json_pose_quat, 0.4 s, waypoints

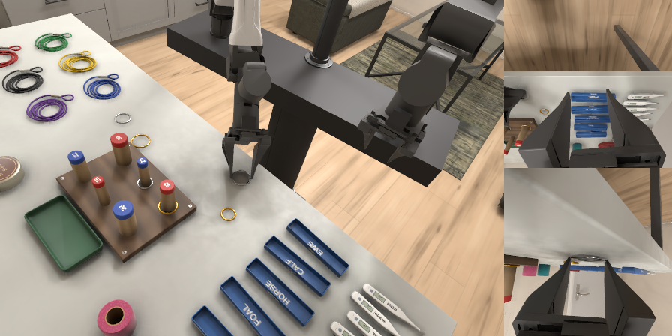R 433 63 13, 63 50 -59, -62 79 1, 45. L 316 291 162, 23 -2 -97, 4 100 -1, 48. Camera 853 284 574, -60 -28 -75, -56 81 14
{"right": {"position": [0.433, 0.063, 0.013], "rotation": [0.426, -0.290, 0.844, 0.150], "gripper": 0.045}, "left": {"position": [0.316, 0.291, 0.162], "rotation": [0.118, 0.022, 0.993, -0.006], "gripper": 0.048}}

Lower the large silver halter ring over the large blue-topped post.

{"right": {"position": [0.432, 0.057, 0.016], "rotation": [0.413, -0.290, 0.852, 0.140], "gripper": 0.036}, "left": {"rotation": [0.123, 0.021, 0.992, -0.004]}}
